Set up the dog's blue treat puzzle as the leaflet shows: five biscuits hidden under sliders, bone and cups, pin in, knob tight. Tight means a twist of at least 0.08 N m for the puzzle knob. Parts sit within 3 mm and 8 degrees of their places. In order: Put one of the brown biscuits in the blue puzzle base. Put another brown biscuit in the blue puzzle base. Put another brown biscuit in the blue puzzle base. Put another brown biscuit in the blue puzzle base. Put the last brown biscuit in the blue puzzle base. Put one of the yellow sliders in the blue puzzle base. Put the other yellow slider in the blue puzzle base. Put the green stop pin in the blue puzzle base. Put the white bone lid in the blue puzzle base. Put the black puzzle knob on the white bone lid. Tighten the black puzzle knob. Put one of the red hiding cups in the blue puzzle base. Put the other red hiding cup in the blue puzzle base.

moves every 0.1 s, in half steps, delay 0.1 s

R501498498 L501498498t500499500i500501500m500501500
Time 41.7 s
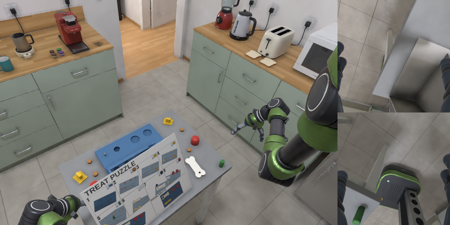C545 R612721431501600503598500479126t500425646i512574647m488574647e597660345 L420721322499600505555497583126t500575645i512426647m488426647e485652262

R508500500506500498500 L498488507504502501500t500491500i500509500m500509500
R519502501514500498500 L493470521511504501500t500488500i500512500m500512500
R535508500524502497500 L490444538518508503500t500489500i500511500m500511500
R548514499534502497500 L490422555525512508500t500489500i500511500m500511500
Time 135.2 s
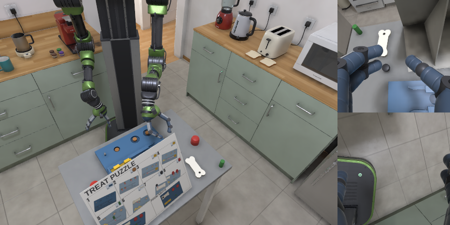C545 R393777486485592464413471460126t500425646i512574647m488574647e372676572 L504697412559560446421529446031t500525645i512477646m488477646e486681534

L640490508499492496500
L639498498499492496500
L637508486498492499500
L637514476
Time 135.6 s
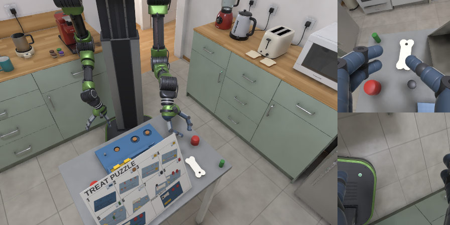C545 R393777486485592464413471460126t500425646i512574647m488574647e372676572 L528696413562559449424531443031t500525645i512477646m488477646e491681534

L634522466496494499500
L632526459
L627534456496494499500
L622542455
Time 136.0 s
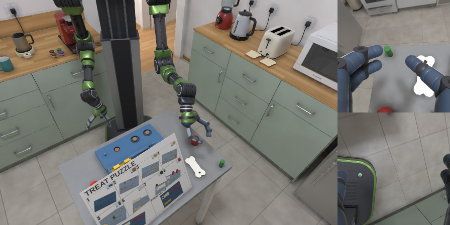C545 R393777486485592464413471460126t500425646i512574647m488574647e372676572 L551700407564558450426530440031t500525645i512477646m488477646e498678526

L613560458498496501500
L599576462498496501500
L577594470
L555602480498498501500
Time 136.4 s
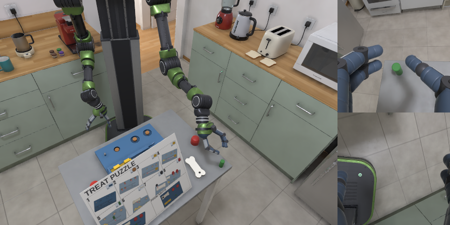C545 R393777486485592464413471460126t500425646i512574647m488574647e372676572 L570710399565558451427529437031t500525645i512477646m488477646e507673516

L528594490
L512576499
L502546501
L499522502
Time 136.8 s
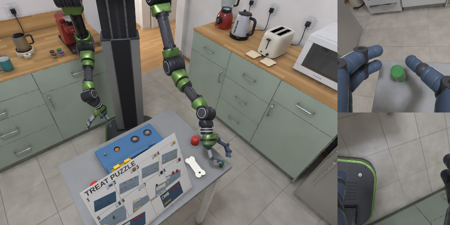C545 R393777486485592464413471460126t500425646i512574647m488574647e372676572 L575725397565557451428528437031t500525645i512477646m488477646e512668510

hold
hold
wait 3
L496496501
hold
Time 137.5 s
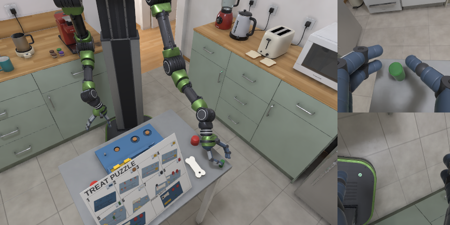C545 R393777486485592464413471460126t500425646i512574647m488574647e372676572 L575727397565557451428528437031t500525645i512477646m488477646e512668509

hold
L498498501
hold
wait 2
L499510504
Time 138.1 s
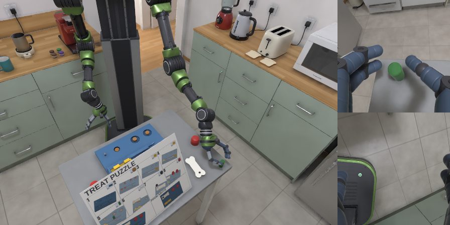C545 R393777486485592464413471460126t500425646i512574647m488574647e372676572 L575727397565557451428528437031t500525645i512477646m488477646e512668509

L500522506
L500532506
L499532504t500496500i500503500m500503500
L499524504t500492500i500506500m500507500
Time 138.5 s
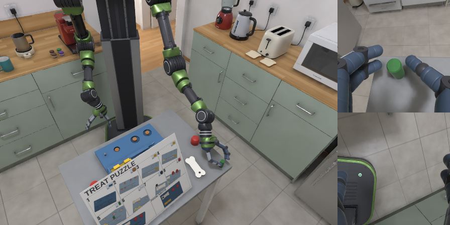C545 R393777486485592464413471460126t500425646i512574647m488574647e372676572 L575731397565557451428528437031t500525645i512477646m488477646e513667509

Lt500497500i500502500m500502500
L499502502t500498500i500502500m500502500
Lt500496500i500504500m500504500
hold
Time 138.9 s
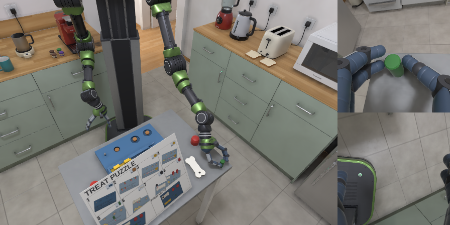C545 R393777486485592464413471460126t500425646i512574647m488574647e372676572 L575734397565557451428528437021t500519645i512481646m488481646e513666508

Lt500496500i500504500
Lt500499500i500501500m500501500
Lt500496498i500502499m500504499
L498484501t500492496i500505498m500507497
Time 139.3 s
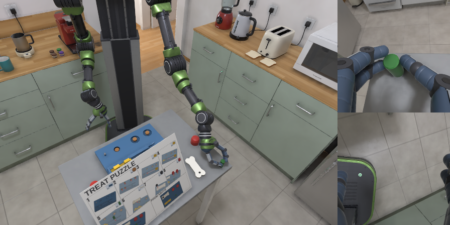C545 R393777486485592464413471460126t500425646i512574647m488574647e372676572 L575734397565557451428528437017t500517646i512485646m488482647e513666508

L497458503t500490496i500506498m500508497
L491426505i500506498m500510497
L482398509t500495499i500502500m500508498
L466390514500502500500t500496499
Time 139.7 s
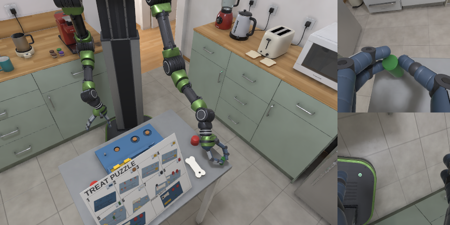C545 R393777486485592464413471460126t500425646i512574647m488574647e372676572 L574724398565557450427528437013t500515644i512487645m488483647e511669511

L448396521t500494498i500502499m500509497
L425416529499504498500t500493498i500503499
L403438538499506498500t500492497i500504498m500510496
L385462543499508498500
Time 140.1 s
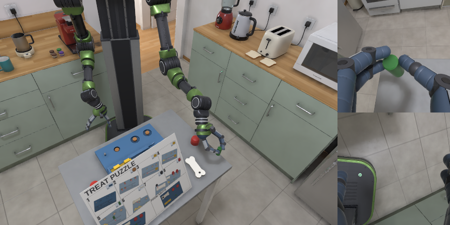C545 R393777486485592464413471460126t500425646i512574647m488574647e372676572 L565710401564557449426528438013t500515645i512487645m488483647e506673517

L376482547500508500500t500491497
L372496546500508500500m500510497
L371504543500510500500
L367508535500510500500
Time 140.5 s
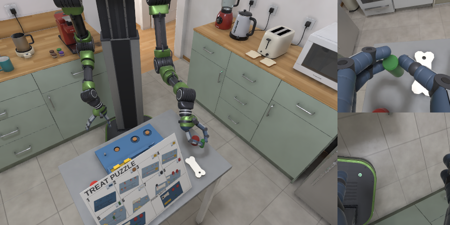C545 R393777486485592464413471460126t500425646i512574647m488574647e372676572 L544707408562557446424528442012t500515645i512488645m488483646e497679529

L365510530502510499500
L363510522500510500500t500494498i500503500
L363508514500510500500t500496499i500501500m500509497
L362506506500510500500
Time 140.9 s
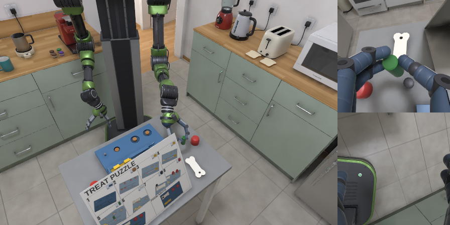C545 R393777486485592464413471460126t500425646i512574647m488574647e372676572 L522708413559557443421529446013t500515645i512487645m488483647e491682538

L363506499500510500500
L363506495498510501500t500495498
L364508490498510501500
L374518490498510501500
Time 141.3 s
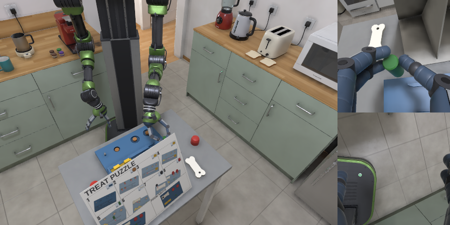C545 R393777486485592464413471460126t500425646i512574647m488574647e372676572 L498710413556557440418529451013t500515645i512487646m488483647e487683541

L393538491501510502500
L424552494
L453556497
L477546500
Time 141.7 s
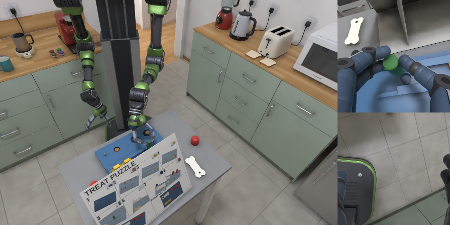C545 R393777486485592464413471460126t500425646i512574647m488574647e372676572 L481716411553557437416528455013t500515645i512487646m488483647e484682539

L492528502498502501500
hold
hold
hold
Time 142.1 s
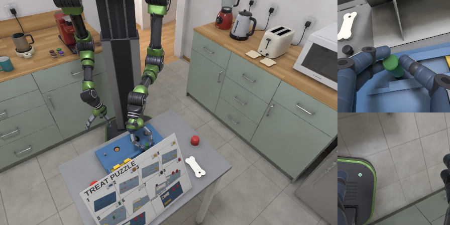C545 R393777486485592464413471460126t500425646i512574647m488574647e372676572 L479721411552557437415528455013t500515645i512487646m488483647e484682538

hold
hold
hold
L503498503
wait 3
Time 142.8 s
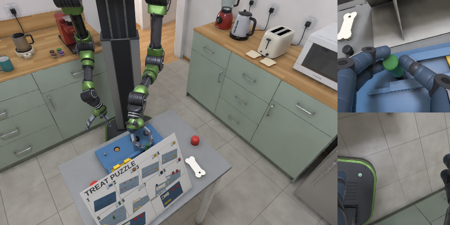C545 R393777486485592464413471460126t500425646i512574647m488574647e372676572 L480721411552557437415528455013t500515645i512487646m488483647e484682539

hold
L500512500
L499524498502500499500
L499532498
L500532500
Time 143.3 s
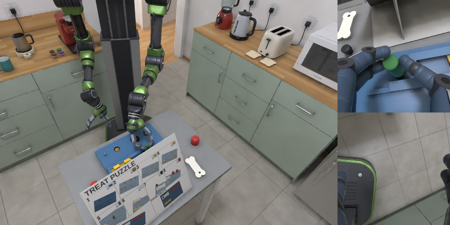C545 R393777486485592464413471460126t500425646i512574647m488574647e372676572 L480724410552557437415528455013t500515645i512487646m488483647e484682538

L499532502
L499528502
L499518502
L501508502
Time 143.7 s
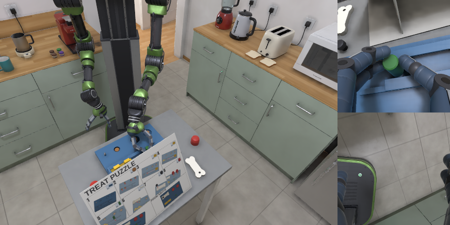C545 R393777486485592464413471460126t500425646i512574647m488574647e372676572 L480728410552557437415529455013t500515645i512487646m488483647e483682537

hold
hold
Lt500496499m500507498
Lt500499500i500501500m500503499
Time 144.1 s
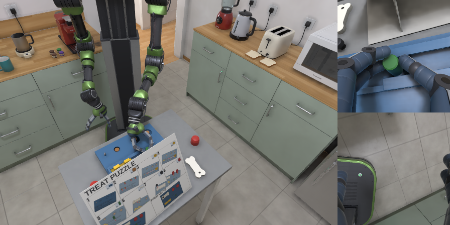C545 R393777486485592464413471460126t500425646i512574647m488574647e372676572 L480730410552558437415529455013t500515645i512487646m488483647e483682537

Lt500501500i500499500m500499500
Lt500502500i500497500m500498500
Lt500503500i500496500m500496500
Lt500504500i500495500m500496500
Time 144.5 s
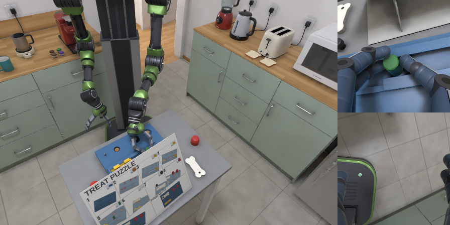C545 R393777486485592464413471460126t500425646i512574647m488574647e372676572 L480730410552558437415528455016t500517645i512487646m488481647e483682537

Lt500505500i500494501
Li500495501m500499500
Li500496501
hold
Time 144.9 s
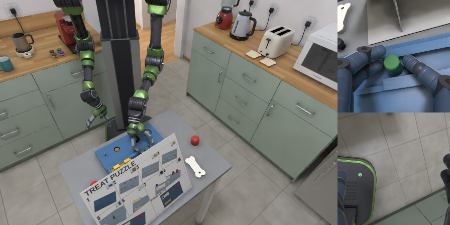C545 R393777486485592464413471460126t500425646i512574647m488574647e372676572 L480730410552558437415528455025t500522645i512481646m488478647e483682537

L501496502t500501500
L501476502
L501454502
L501442502
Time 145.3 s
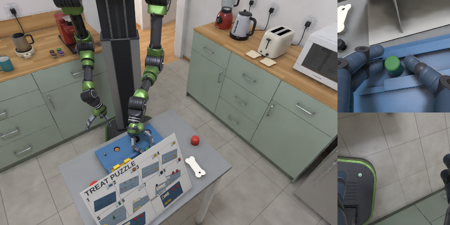C545 R393777486485592464413471460126t500425646i512574647m488574647e372676572 L480728410552557437415528455028t500523645i512479647m488478647e484682537

L501446504
L501462504
hold
hold
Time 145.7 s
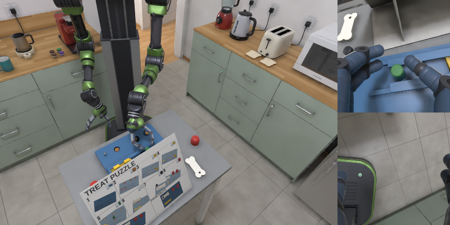C545 R393777486485592464413471460126t500425646i512574647m488574647e372676572 L480720410552558437415528456028t500523645i512479647m488478647e484682538

hold
hold
B500501497
B499504488
B498508475
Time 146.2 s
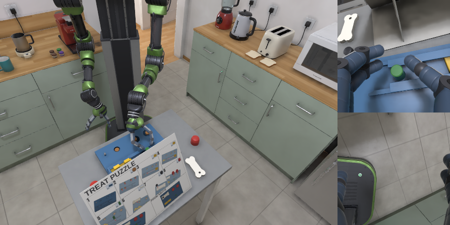C545 R393777486485592464413471461126t500425646i512574647m488574647e372676572 L479719410552558437415529456028t500523645i512479647m488478647e484682538

L501498502 B496511462
B495515451
B495518441
B495521433
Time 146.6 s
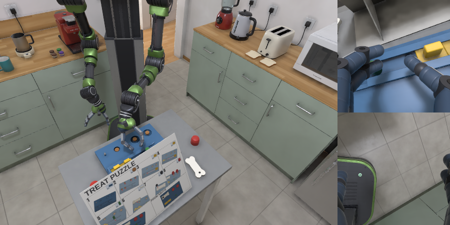C545 R388777494481592466409471472126t500425646i512574647m488574647e377676580 L465719408544557431410529467028t500523645i512479647m488478647e485682534

B494522427
B494523423
B494523422
B494523424
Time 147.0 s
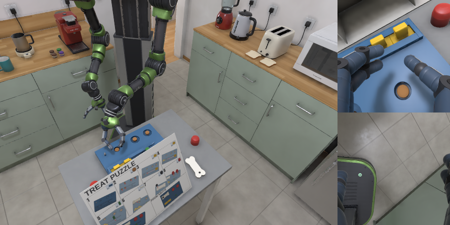C545 R383777509474592471405471493126t500425646i512574647m488574647e391676594 L439719408528557423405528487028t500523645i512479647m488478647e486682527

B494522429
B495520435
B495517444
B496514454
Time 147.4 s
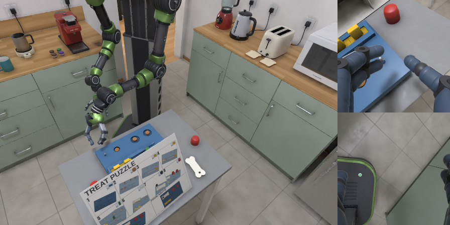C545 R381777523469592477405471512126t500425646i512574647m488574647e407676606 L415719413511557419404528507028t500523645i512479647m488478647e485682520

B497510466
B498506478
hold
hold
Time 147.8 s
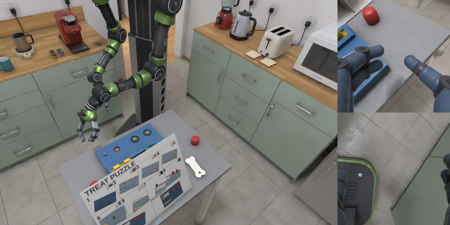C545 R381777530467592480407471521126t500425646i512574647m488574647e416676610 L405719417504558418405528515028t500523645i512479647m488478647e485682516

hold
hold
hold
L505496503t500501500i500499500m500499500
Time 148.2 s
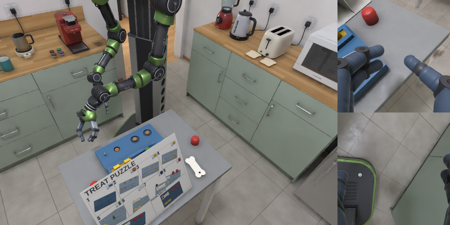C545 R381777529467592480407471521126t500425646i512574647m488574647e416676610 L405719417504557418405529515028t500523645i512479647m488478647e485682516

L518484503503498503500t500509500i500490500m500491500
L535474505508494506500t500511500i500489500m500489500
L570474505518488514500i500490500
L600480507526482520500
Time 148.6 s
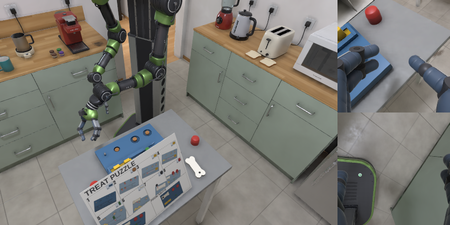C545 R381777529467592480407471520126t500425646i512574647m488574647e416676610 L410716417504561421404525514047t500533645i512469647m488469647e487683518

L625488508532480524500
L632490511534478526500
L634492512534478526500
L634492512534476526500
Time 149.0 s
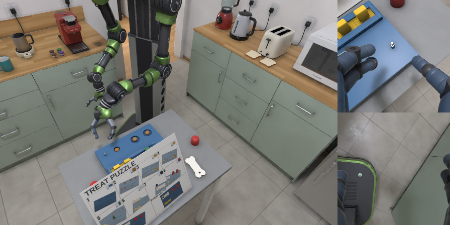C545 R381777529467592480407471520126t500425646i512574647m488574647e416676610 L428715419503574433401510507050t500534645i512467647m488467647e494684523

L634494512534476526500
L637496513534476526500
L639498515534478526500
L640500519534478524500
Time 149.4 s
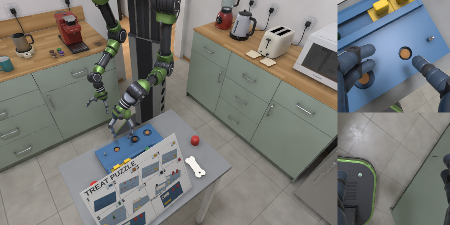C545 R381777529467592480407471520126t500425646i512574647m488574647e416676610 L454715421498588452401493492050t500534645i512467647m488467647e499684530

L641502521533478522500
L640504525533478522500
L640506525533478522500
L640506525533478522500
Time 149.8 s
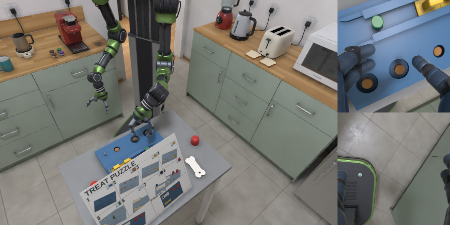C545 R381777529467592480407471520126t500425646i512574647m488574647e416676610 L475715424491594467404483479050t500534645i512467647m488467647e499684531

L641510521534478517500
L643514512533478516500
L641520500532478512500
L639526486529478508500
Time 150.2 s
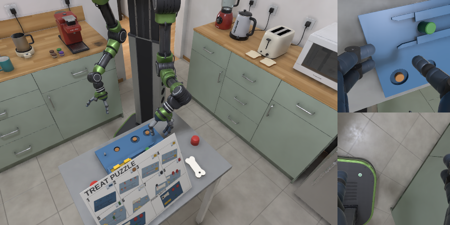C545 R381777530467592480407471520126t500425646i512574647m488574647e416676610 L498717428483597483409478464050t500534645i512467647m488467647e499684526

L634530466528480503500
L627532450524482497500
L613534429518488491500
L600534414511492487500
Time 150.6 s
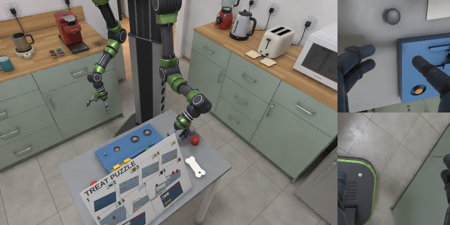C545 R381777529467592480407471520126t500425646i512574647m488574647e416676610 L520723422481598496415482451050t500534645i512467647m488467647e507682512

L586534399505498482500
L578532393503500481500
L571532391500502479500
L564532397498502480500
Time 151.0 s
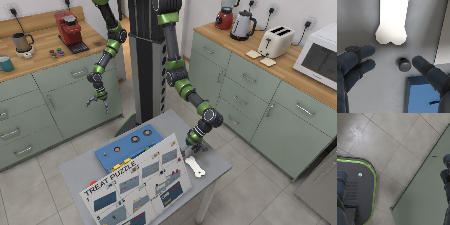C545 R381777529467592480407471520126t500425646i512574647m488574647e416676610 L535729405490600501415492449050t500534645i512467647m488467647e516675493

L548534420497502482500
L532532450499502488500
L514524475
hold
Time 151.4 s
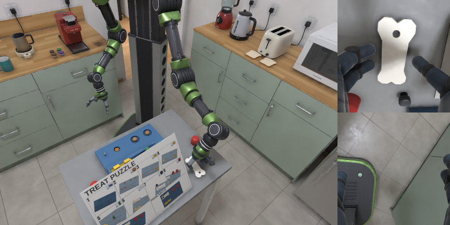C545 R382777529467592480407471520126t500425646i512574647m488574647e416676610 L544735392498600501414499450050t500534645i512467647m488467647e523665478

hold
L499498502498500499500
hold
hold
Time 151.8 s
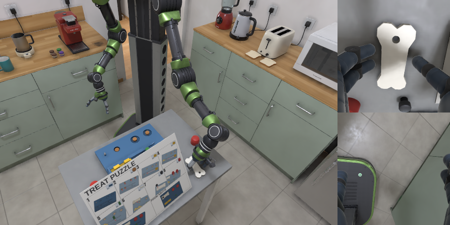C545 R381777529467592480407471520126t500425646i512574647m488574647e416676610 L544736391500600500413500450050t500534645i512467647m488467647e523664477

hold
L497508505
L494518508500498500500
L494526508
L495524505t500496500i500504500m500505500
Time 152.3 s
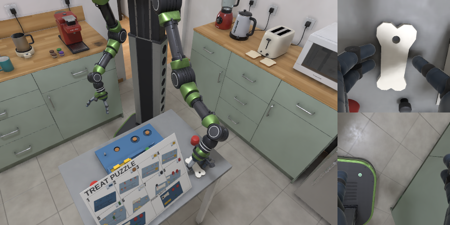C545 R381777529467592480407471520126t500425646i512574647m488574647e416676610 L544737391500600500414500450050t500534645i512467647m488467647e523665477

L499518502t500492500i500507500m500507500
Lt500495499i500504499m500505499
L499506502t500488497i500510498m500510498
Lt500482494i500516496m500516496
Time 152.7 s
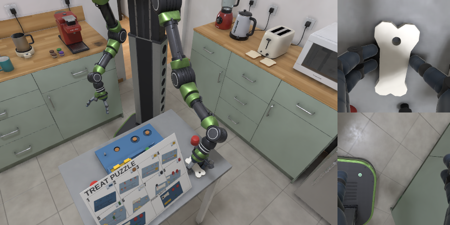C545 R381777529467592480407471520126t500425646i512574647m488574647e416676610 L544740392500600500414500449041t500529645i512470647m488470647e523664477

Lt500483494i500515496m500516496
Lt500484495i500516496
Lm500515496
hold
L495492505498500501500
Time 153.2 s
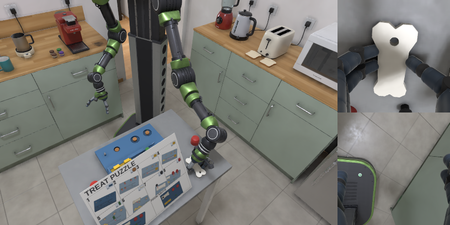C545 R381777529467592480407471520126t500425646i512574647m488574647e416676610 L544741392500600500414500449035t500525644i512473646m488473646e523664477

L494470510498502499500
L488450524492508494500
L478438546484514486500
L467438567478520479500
